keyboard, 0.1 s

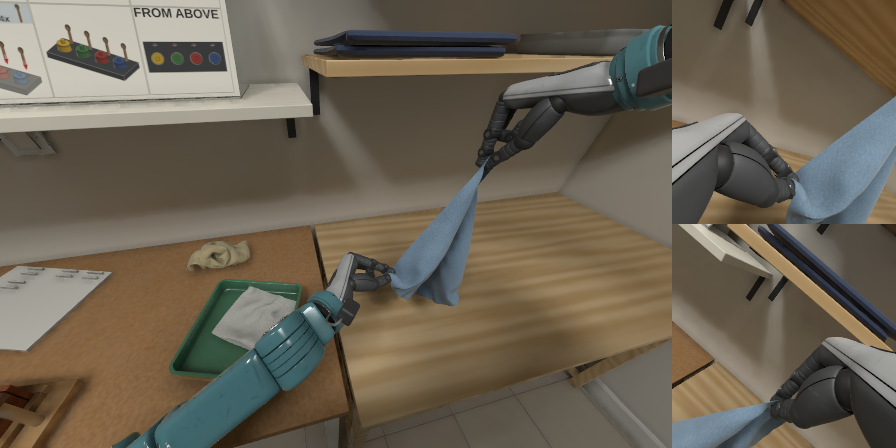R 223 130 317, -16 96 22, -29 -26 92, 0, tips 12 44 124, 17 52 126, 6 45 63. L 101 336 279, 92 29 25, 24 8 -97, 0, tips 12 -40 125, 17 -48 124, 6 -45 62. Base. Head -12 38. Camera 552, 0 62 79, 100 0 0

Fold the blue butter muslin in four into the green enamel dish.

-
